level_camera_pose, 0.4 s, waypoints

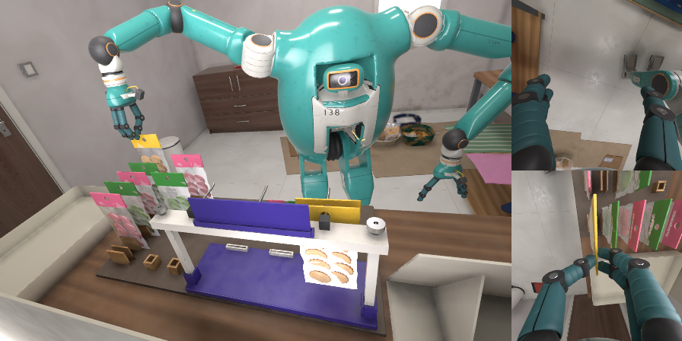R -421 250 732, -4 100 -8, -29 -8 -95, 0, tips 0 -8 145, 12 8 146, -12 7 146. L 591 709 785, 0 100 0, -100 0 2, 126, tips 0 75 145, 12 -74 147, -12 -74 147. Base. Camera 1298, -9 52 85, 98 18 0
R395562433496600492471492405000t500500500i500500500m500500500 L648677446500600500400500502126t500500500i500500500m500500500 B500500500

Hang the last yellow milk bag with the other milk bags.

R397560427496600493471492405000t500510496i500493497m500492496
